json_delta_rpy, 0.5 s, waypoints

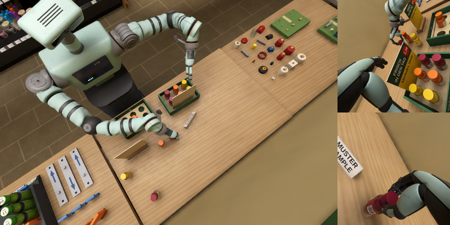R 598 149 101, 0 1 -100, 87 50 0, 24, tips 13 19 104, 18 56 105, 3 56 105. L 379 419 243, 0 0 -100, -81 58 0, 81, tips 13 31 89, 18 -110 90, 3 -111 91. Base. Camera 743 86 956, -30 14 -95, 58 81 -6

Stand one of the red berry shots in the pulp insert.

{"right": {"position": {"x": -3.2, "y": -2.6, "z": 85.4}, "rotation": {"roll": -0.2, "pitch": 0.1, "yaw": 19.2}, "grip": 0.10, "thumb": {"thumb_x": 0.9, "thumb_y": 16.5, "thumb_z": -3.9}, "index": {"index_x": -1.1, "index_y": -9.4, "index_z": -3.0}, "middle": {"middle_x": -0.1, "middle_y": -6.1, "middle_z": -2.0}}, "left": {"position": {"x": -0.1, "y": 0.1, "z": 0.1}, "thumb": {"thumb_x": 0.3, "thumb_y": -0.5, "thumb_z": 0.3}, "index": {"index_x": 0.7, "index_y": -0.2, "index_z": 0.0}, "middle": {"middle_x": -0.1, "middle_y": -0.2, "middle_z": -0.1}}, "base": {"forward": 0.0, "left": -0.2, "turn_left": 0.0}}
